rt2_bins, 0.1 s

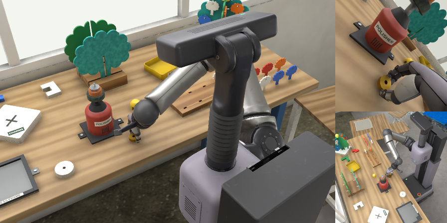R 419 0 13, 1 0 -100, 95 -30 0, 21, tips 12 21 104, 20 58 106, 5 52 105, -9 37 47. Base. Camera -339 426 853, 61 -45 -65, -59 -81 0

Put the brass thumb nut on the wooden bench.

0 128 128 128 128 128 128 235 128 123 129 129 131 129 128 129 128 128 128 128 128 128 128
